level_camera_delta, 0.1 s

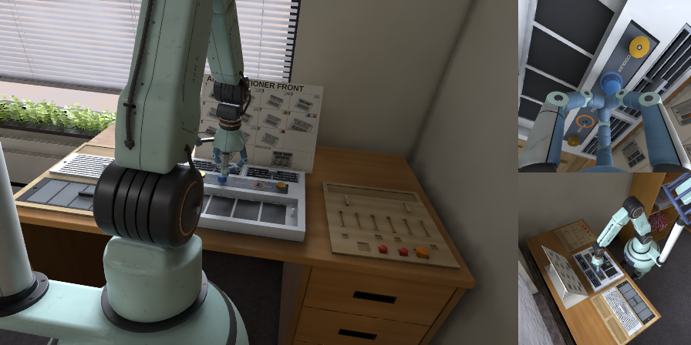R -56 489 744, -2 100 0, 12 1 99, 0, tips 0 -8 131, 6 3 132, -6 3 131. Base. Camera 562, 4 54 84, 100 -7 0

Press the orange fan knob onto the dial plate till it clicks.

R550493478500500500536t500481502i517510501m483511502 B500500500
